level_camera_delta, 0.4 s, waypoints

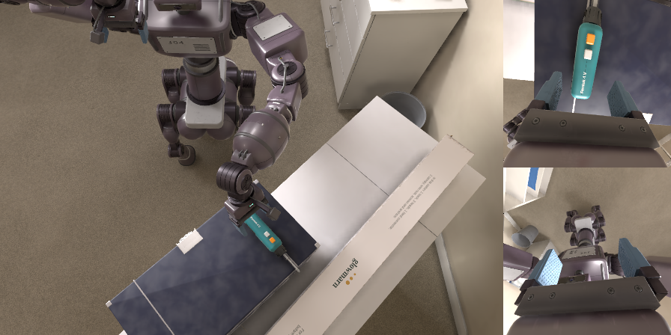R -326 752 713, 0 100 0, -100 0 2, 94. L 9 998 290, 27 91 -32, -75 -2 -66, 76. Camera 1306, 0 91 41, 100 0 0

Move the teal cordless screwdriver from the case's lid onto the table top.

R500500501 L518539482499500500500
